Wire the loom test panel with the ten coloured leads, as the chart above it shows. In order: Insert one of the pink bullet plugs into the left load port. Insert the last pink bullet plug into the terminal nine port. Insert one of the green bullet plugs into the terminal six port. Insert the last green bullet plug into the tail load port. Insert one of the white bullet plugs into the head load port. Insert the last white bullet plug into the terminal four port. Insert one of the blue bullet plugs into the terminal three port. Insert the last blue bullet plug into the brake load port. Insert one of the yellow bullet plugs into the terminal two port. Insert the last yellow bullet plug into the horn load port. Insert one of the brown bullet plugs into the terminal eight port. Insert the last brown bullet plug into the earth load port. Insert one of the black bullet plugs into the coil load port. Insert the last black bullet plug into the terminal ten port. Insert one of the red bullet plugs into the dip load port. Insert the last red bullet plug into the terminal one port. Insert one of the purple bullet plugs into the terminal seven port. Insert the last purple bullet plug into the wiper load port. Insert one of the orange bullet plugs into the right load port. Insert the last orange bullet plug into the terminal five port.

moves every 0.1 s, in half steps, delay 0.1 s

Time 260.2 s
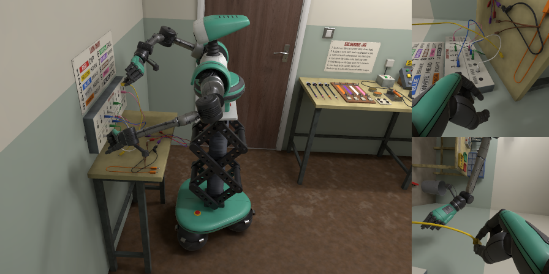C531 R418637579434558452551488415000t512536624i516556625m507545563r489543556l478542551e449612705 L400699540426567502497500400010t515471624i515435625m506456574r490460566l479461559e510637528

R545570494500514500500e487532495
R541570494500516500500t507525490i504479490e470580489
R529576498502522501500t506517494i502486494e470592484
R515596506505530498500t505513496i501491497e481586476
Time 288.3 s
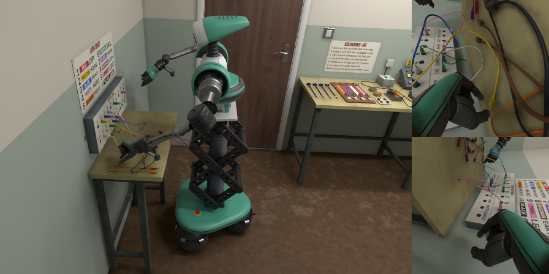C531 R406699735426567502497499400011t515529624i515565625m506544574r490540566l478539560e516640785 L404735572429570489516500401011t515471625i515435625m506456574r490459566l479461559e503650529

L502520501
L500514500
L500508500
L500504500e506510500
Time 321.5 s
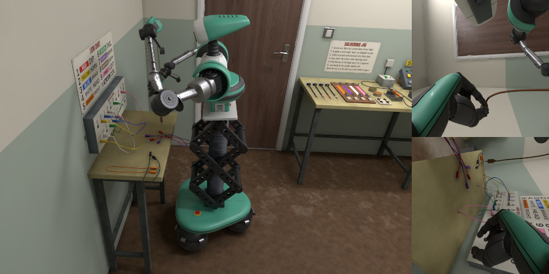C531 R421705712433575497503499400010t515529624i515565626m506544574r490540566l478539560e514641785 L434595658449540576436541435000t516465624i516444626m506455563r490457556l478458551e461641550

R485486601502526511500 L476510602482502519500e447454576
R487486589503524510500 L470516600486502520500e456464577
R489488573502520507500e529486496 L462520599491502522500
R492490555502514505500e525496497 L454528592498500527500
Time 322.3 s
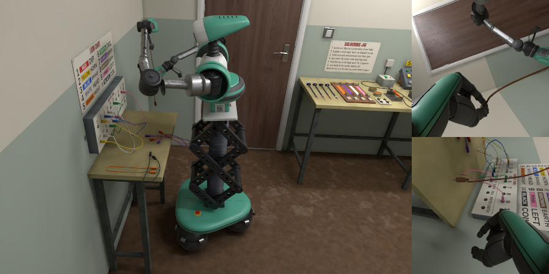C531 R416700743428567517477500403010t515529624i515565626m506544574r490540566l478539560e528634784 L419606699439532572426508433000t516465624i516444626m506455563r490457556l478458551e444632578

L492608493498484510500t502474489
L505602476497482503500t502475490i505527487
L512600468496482499500t503474489i506528486
L518598464495482496500
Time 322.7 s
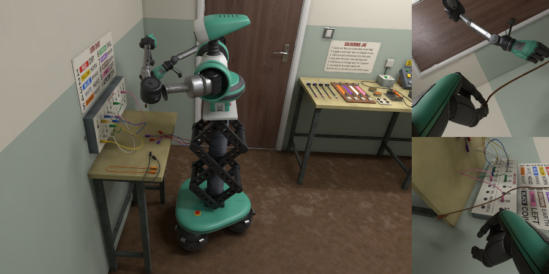C531 R416700743428567517477500403010t515529624i515565626m506544574r490540566l478539560e528634784 L416627699429526565433501426000t516465624i516444626m506455563r490457556l478458551e446640573

L521596461495482496500t503474489
L522596459494480493500
L520596458495480492500
L516594457493478491500
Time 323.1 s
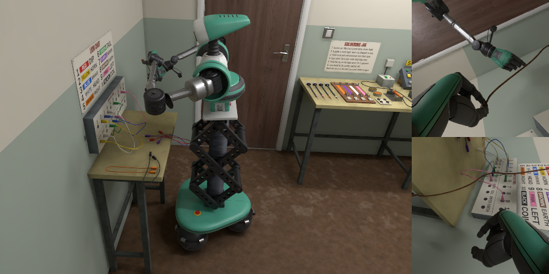C531 R416700743428567517477500403010t515529624i515565626m506544574r490540566l478539560e528634784 L421648691422531554444501417000t516465624i516444626m506455563r490457556l478458551e451650564

L514594458493476491500
L507592460492474486500
L500590461491472484500t502477491i505526488
L488576465490470481500t502474489i505528486
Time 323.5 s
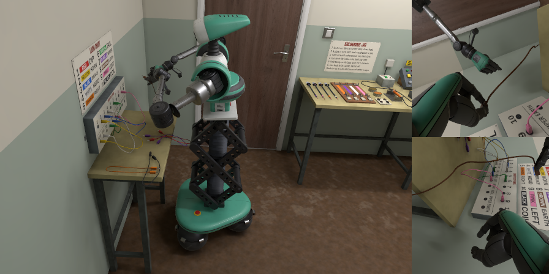C531 R416700743428567517477500403010t515529624i515565626m506544574r490540566l478539560e528634784 L423669681417540538459501409000t516465624i516444626m506455563r490457556l478458551e459663559

L474558473491470477500t502478492i505524489
L463542479494470476500t501481493i504522490
L453532484494472476500t500489496i502514494
L437526487496474477500
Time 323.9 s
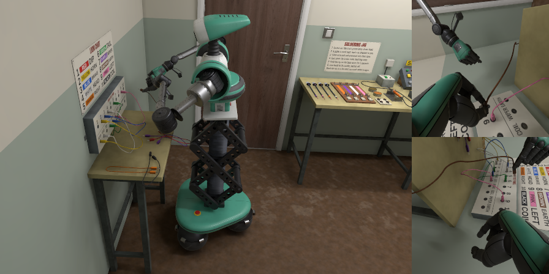C531 R416700743428567517477500403010t515529624i515565626m506544574r490540566l478539560e528634784 L418683674418555517480500402000t515465624i516444626m506455563r490457556l478458551e461669560

L419522488497476480500t501487496i503515494
L419518495499484487500i503514495e476490523
L428508498t501483495i503517494
L444502500501498498500t502481493i503520491
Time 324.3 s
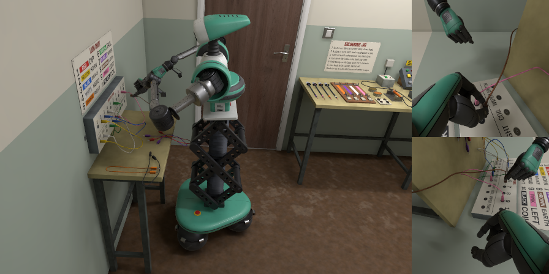C531 R416700743428567517477500403010t515529624i515565626m506544574r490540566l478539560e528634784 L403689671425566503496500400001t515466624i517444626m506455563r490457556l478458551e457669565

L459498501t502480493i503522490
L477500500t501488496i502514494
hold
L500498500
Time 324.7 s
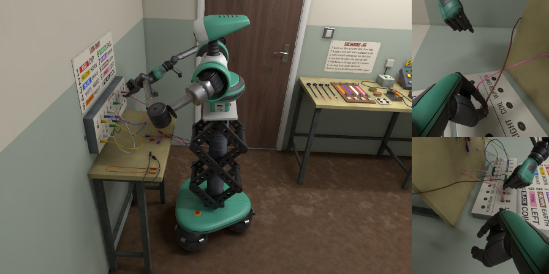C531 R416700743428567517477500403010t515529624i515565626m506544574r490540566l478539560e528634784 L394690671426567502497500400001t515465624i516444626m506455563r490457556l478458551e454667567

hold
hold
L500500500
L499500502501498498500
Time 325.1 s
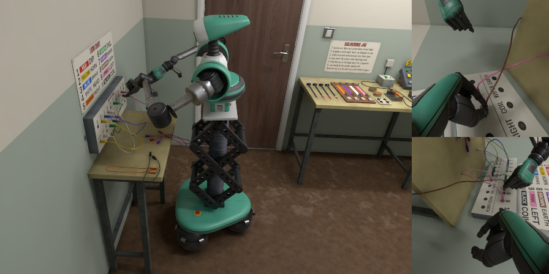C531 R416700743428567517477500403010t515529624i515565626m506544574r490540566l478539560e528634784 L394689671426567502497500400001t515466624i516444625m506455563r490457556l478458551e454667567

L497498503500494489500
L494494504500490483500
L492494503501492487500
L493498502
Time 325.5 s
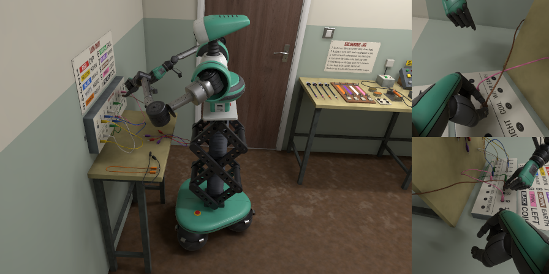C531 R416700743428567517477500403010t515529624i515565626m506544574r490540566l478539560e528634784 L393689672431572499501500400001t515466624i516444625m506455563r490457556l478458551e453667570

L491500501
L491498501
L489498500
L490500498
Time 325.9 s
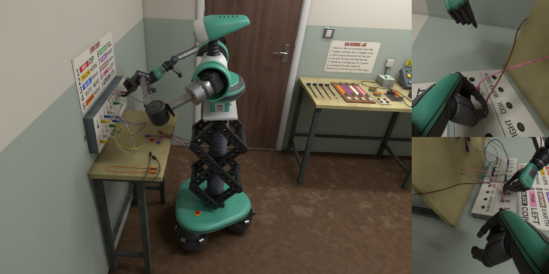C531 R416700743428567517477500403010t515529624i515565626m506544574r490540566l478539560e528634784 L391689672432574499502500400001t515466624i516444625m506455563r490457556l478458551e452666571

hold
Lt501485495i503515494
Lt501482494i503518493
Lt502479492i504521491
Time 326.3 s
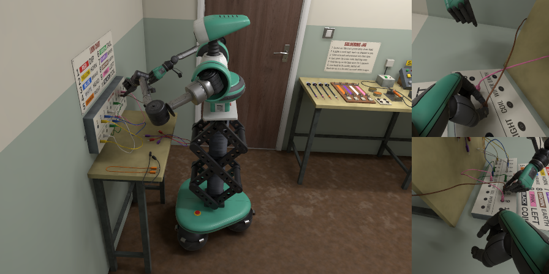C531 R416700743428567517477500403010t515529624i515565626m506544574r490540566l478539560e528634784 L390689672432573499502500400001t515466624i517444625m506455563r490457556l478458551e452666571

Lt502476491i504524489
Lt502474489i505527487
L496500500t503472487i506529485
L494500500
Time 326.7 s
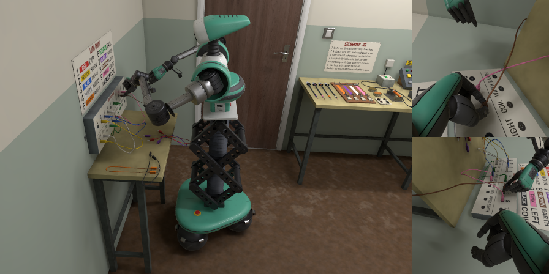C531 R416700743428567517477500403010t515529624i515565626m506544574r490540566l478539560e528634784 L390689672432573499502500400000t515465624i517444626m506455563r490457556l478458551e452666571

L494500500499500504500
L494502500499502515500t503472488
L494502498500502523500
L494504498500502528500
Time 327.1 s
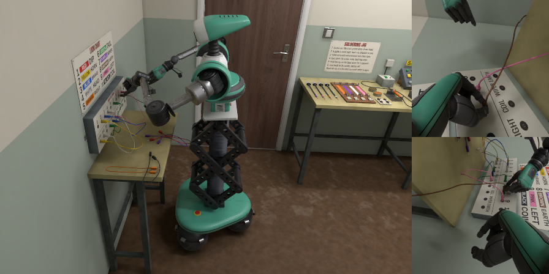C531 R416700743428567517477500403010t515529624i515565626m506544574r490540566l478539560e528634784 L390689672427569499501500400000t516465624i516444626m506455563r490457556l478458551e452667571

L496504499499502530500
L496504499499502530500
L494504498501502530500
L491504496501500530500
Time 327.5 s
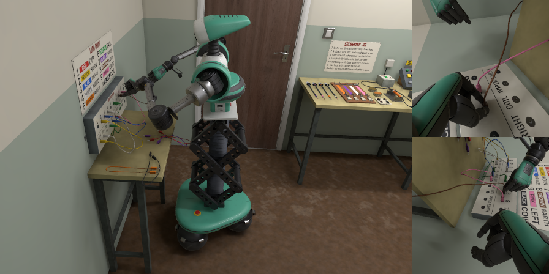C531 R416700743428567517477500403010t515529624i515565626m506544574r490540566l478539560e528634784 L389689672415553500500500400000t516465624i516444625m506455563r490457556l478458551e455671569

L484502496500500528500
L478500496
L477502493500500506500
L475502493
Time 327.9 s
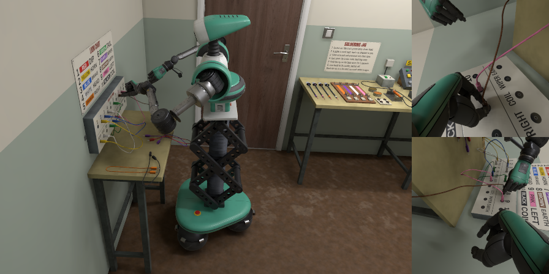C531 R416700743428567517477500403010t515529624i515565626m506544574r490540566l478539560e528634784 L387689672408540501499501400000t516465624i516445625m506455563r490457556l478458551e459675568

L477504493
hold
hold
R496500499
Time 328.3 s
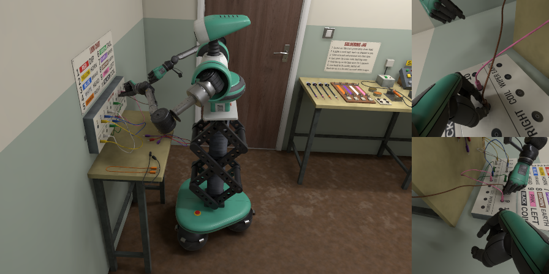C531 R417700743428567517477500403010t515529624i515565626m506544574r490540566l478539560e528634784 L386689672408539501499501400000t516465624i516444625m506455563r490457556l478458551e458675568

hold
Lt502472488
hold
hold
R498512499498504493500t500497501i500503500 L489502494t501479492i504523490
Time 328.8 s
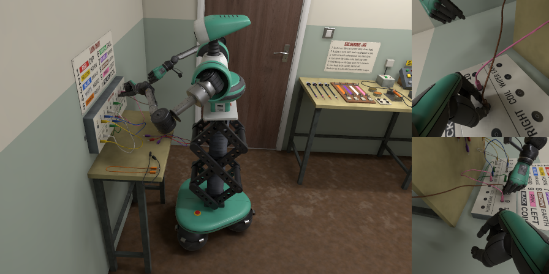C531 R416700743428567517477500403010t515529624i515565626m506544574r490540566l478539560e528634784 L386689672408539501499501400000t516465624i516444625m506455563r490457556l478458551e458675568

R498524499496508483500t500496501i500504500 L496502494t500493498i501508497
R497536501492512476500t500496500 L500502494t500501500i499500500
R499544502490516470500 L507500494i499499500
R501548503491518469500 L517486494498498493500t500502500i500499500
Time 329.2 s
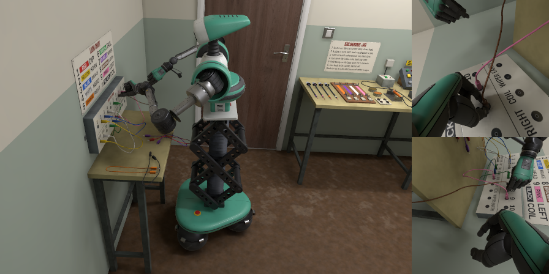C531 R417705743436575518472500404015t515526625i515568626m506544574r490540566l478539560e524634785 L386689672408539501499501400001t516465624i516442626m506455563r490457556l478458551e459675568

R503548503489518468500 L531472491499500487500t500503500i500500499
R502548505486518469500 L546470464497508490500t500506500i500497498m500500502r500501501l500501501
R502550505485516471500 L555480433497514501500t500504500i500494499r500501502e540460417
R501550503485516471500 L556490414498516512500m500501507r500502506l501502505
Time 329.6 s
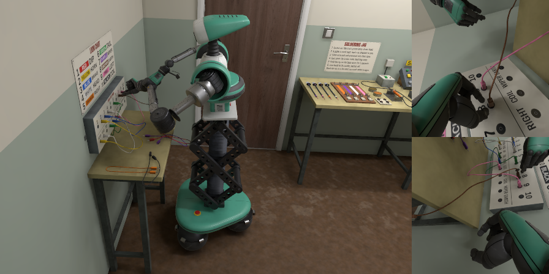C531 R418716744458589519459500409016t515525624i515568626m506544574r490540566l478539560e517638785 L392685668410544502497499400005t515468624i516441625m506455563r490457556l478459551e459671563

R501550503485518471500 L552500409498518516500m500501504r500501504l501501504
R500552504484518470500 L548504407499520519500m500501507r500501507
R500554506481518471500 L546508408499520519500i499500500m500500505r500501505l500500502
R498556506480518473500 L549512410499520515500m500500505
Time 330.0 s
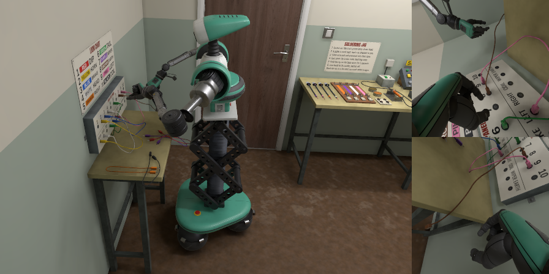C531 R419728745481597512448500415016t515525624i515568626m506544574r490540566l478539560e510644785 L403684650407534513485497401010t515471624i516435625m507457569r490459561l479460555e477663542

R498554506482516474500 L549516416498520510500l500500502
R499540504487512482500 L538516440499514504500r500500501
R499524502493508491500 L524512466498508499500l500500502
R499516502494506493500 L517510479499506497500
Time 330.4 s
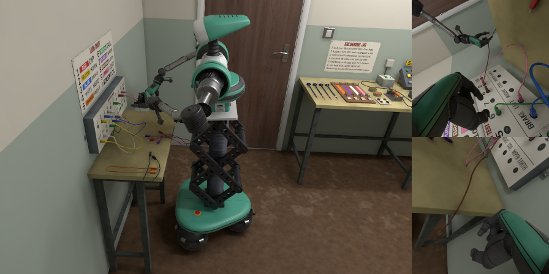C531 R420739745500600500438500422016t515525624i515568626m506544574r490540566l478539560e504650783 L413687633407527525472495404010t515471624i515435625m507457574r490460565l478460557e496650531

R499516502494504493500 L516510480499506497500
R500514500494504493500 L517510479499504497500l501500501
R500514500496504494500 L515510478499504497500
R499514502496506494500 L516510480500506496500
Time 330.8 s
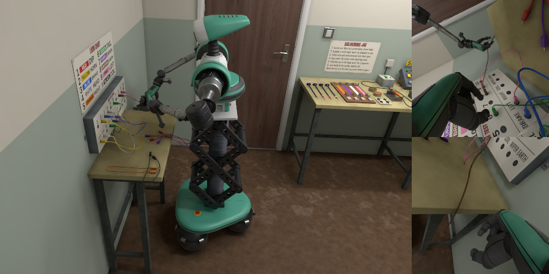C531 R420742745505600496435500424016t515525624i515568626m506544574r490540566l478539560e502653783 L416689629409529529469494405010t515471624i515435625m507457574r490460566l478461559e501645529

R497518501495506492500e482504495 L518510481498506493500
R498524499491506490500e480510490 L523516479495508490500e529492498
R496528500489508489500 L526522476494508487500e532496499
R500530500489508489500 L530524471495508485500e537498499
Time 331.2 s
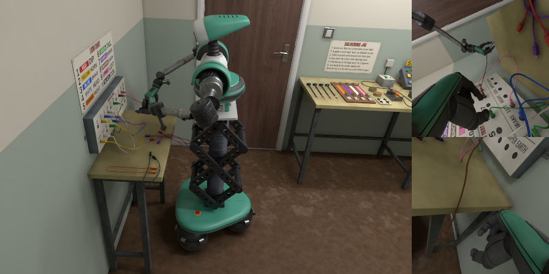C531 R419746745510599491432500427016t515525624i515568626m506544574r490540566l478539560e499655782 L420691625411533532464494407010t515471624i515435625m507457574r490460566l479461559e505642529

R498530499489510489500 L533526470495508485500e534496500
R497544501484512485500 L540534468491512479500e530492499
R497556501479516481500 L547544460487514473500e530492499
R497554501479514481500 L550552453485514471500e529492498
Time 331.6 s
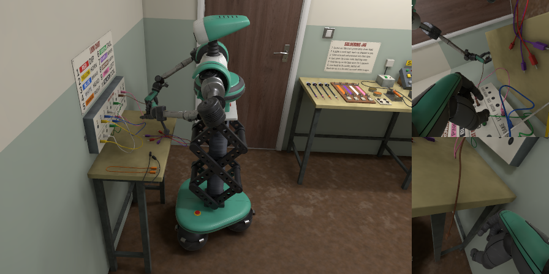C531 R419754744519596480427500432016t515525624i515568626m506544574r490540566l478539560e495660779 L428698619418545536457494410010t515471624i515435625m507457574r490460566l479461559e513641528

R497542501483512487500 L550554448487516472500e523494500
R497530501488510491500 L548552441490520477500
R503524499492506493500 L547556432490522481500
L539552425496524488500
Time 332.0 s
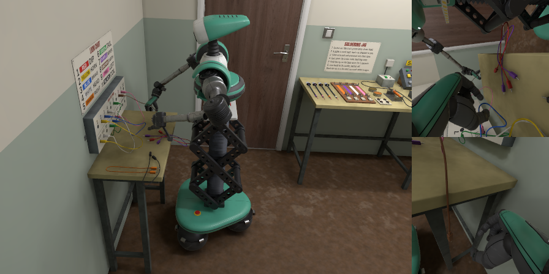C531 R419763744526590465420500439016t515525624i515568626m506544574r490540566l478539560e489669773 L439710608433563540445495416010t515471624i515435625m507457574r490460566l479461559e519640528

R500502500 L531552420501524492500
L522556419503524497500
L513560428504522500500
L496558449503516499500
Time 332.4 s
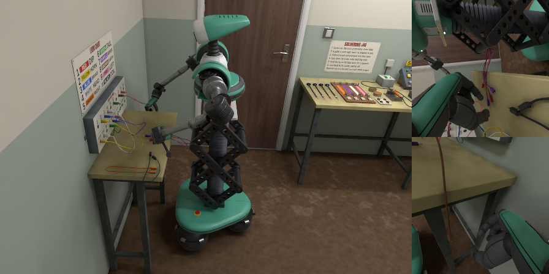C531 R419764744527589464420500440016t515525624i515568626m506544574r490540566l478539560e489670772 L447722591446567550431499427010t515471624i515435625m507457574r490460566l479461559e519640528

L484552475
L480542490
L484528496
L494514498
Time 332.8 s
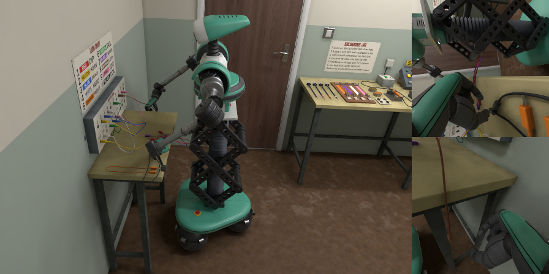C531 R419764744527589464420500440016t515525624i515568626m506544574r490540566l478539560e489670772 L445733584450567555426500433010t515471624i515435625m507457574r490460566l479461559e510643528

hold
hold
hold
hold
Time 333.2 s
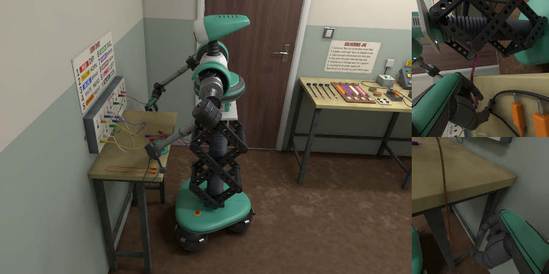C531 R419764744527589464420500440016t515525624i515568626m506544574r490540566l478539560e489670773 L444735584450567555426500432010t515471624i515435625m507457574r490460566l479461559e508643528

hold
L497498501
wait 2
R500500500500502500500i499499500
R506504496499506497500t500503500i500497499
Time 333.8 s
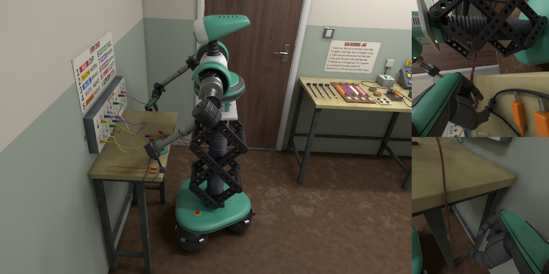C531 R419764744527589464420500440016t515525624i515568626m506544574r490540566l478539560e489670773 L444735584450567555426500432010t515471624i515435625m507457574r490460566l479461559e508644529

R511510489496512494500t501509499i501491498m500500498r500500498l500500498
R517516483494520493500t500502500i500497500m500499500r501500500l501500500
R520518480493524491500t501507498i501492498m500500498r500500499l501500499e528510504
R524520477491526490500t499496501i499504501m500500501r500500501l500500501e533516504
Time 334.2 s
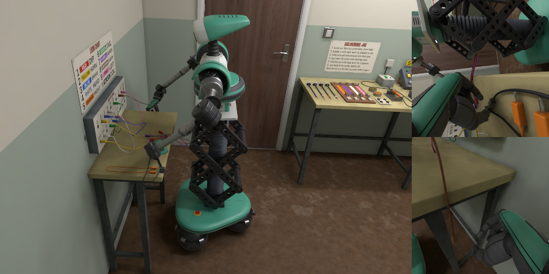C531 R422767741527587458414502450008t515530624i516563625m506543573r490540565l479539559e491671773 L444735584450567555426500432010t515471624i515435625m507457574r490460566l479461559e508644529

R524522477491528490500t500497501e533514504
R520518480492524493500e526510504
R516512485494518493500e523508502
R512510490495514496500i500501500
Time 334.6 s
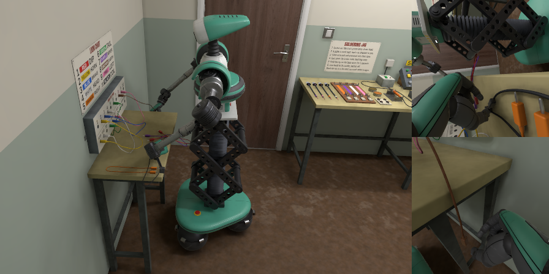C531 R427771736524582448406506466012t515527624i515566625m506544574r490540566l478539560e497673774 L444734584450567555426500432010t515471624i515435625m507457574r490460566l479461559e508643529

R509508493497510497500
R504504495
hold
hold
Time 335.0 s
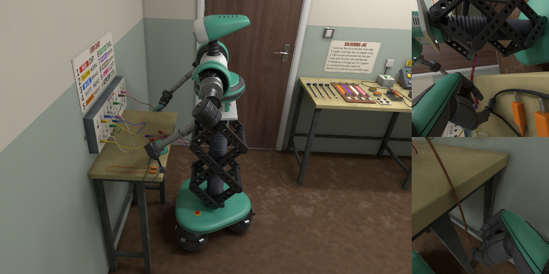C531 R428772734522581446404507471013t515527625i515566625m506544574r490540566l478539560e500674774 L444734584450567555426500432010t515471624i515435625m507457574r490460566l479461559e508643529

hold
R503500493499504502500
R505500482501506503500e516502502
R505500481e515504501
R505500482e509504499
